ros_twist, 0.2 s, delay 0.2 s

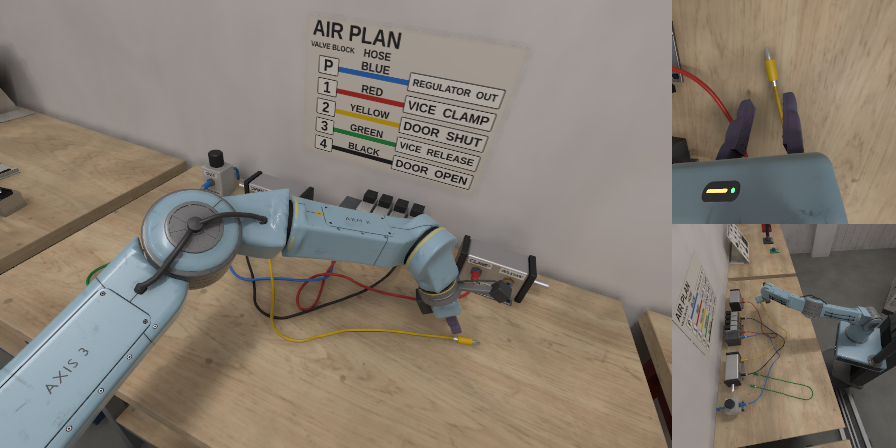R 770 -45 71, 33 -38 -86, -74 -67 1, 34. Base. Camera 326 -166 571, 56 57 -60, 76 -65 8

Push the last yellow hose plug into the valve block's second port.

twist: {linear: {x: 0.001, y: -0.005, z: -0.002}, angular: {x: 0.02, y: 0.02, z: -0.01}}
gripper: {position: 0.034}
cmd_vel: {linear: {x: 0.000, y: 0.000}, angular: {z: 0.00}}
